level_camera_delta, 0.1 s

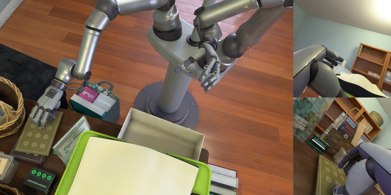R -326 984 438, -29 82 -49, -28 -56 -78, 44, tips 17 23 137, 25 83 138, 6 84 138, -15 84 134. L 205 625 465, -71 24 -66, -48 52 70, 106, tips 17 12 136, 28 -115 137, 6 -116 138, -18 -116 134. Camera 1033, 9 86 51, 99 -10 0

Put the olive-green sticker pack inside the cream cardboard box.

R512504528500499499506t500494500i500500500m500500500r500500500 L500500500
